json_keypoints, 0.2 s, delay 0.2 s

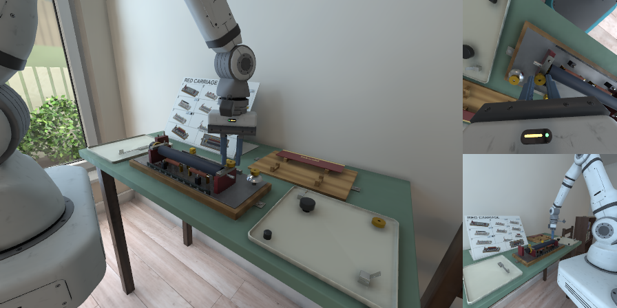R 470 -4 95, 0 1 -100, -78 63 0, 24. Base. Camera 179 -402 307, 55 75 -37, 81 -58 4
{"arm": {"points": [470.1, -4.8, 214.8, 487.4, -17.9, 94.8, 453.5, 9.7, 94.9]}, "base": [0.0, 0.0, 0.000]}

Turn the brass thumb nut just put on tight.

{"arm": {"points": [470.0, -4.6, 215.6, 476.3, -33.2, 95.5, 465.2, 24.6, 95.6]}}
